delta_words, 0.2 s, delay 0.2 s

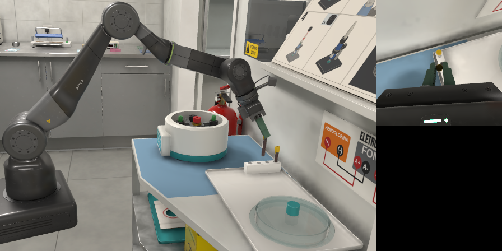R 265 395 1125, 51 86 1, 3 0 -100, 14. Base. Camera 532, 2 32 95, 100 -5 0

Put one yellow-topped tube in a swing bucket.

R left 69 up 52 away 30 ccw 3 close 5
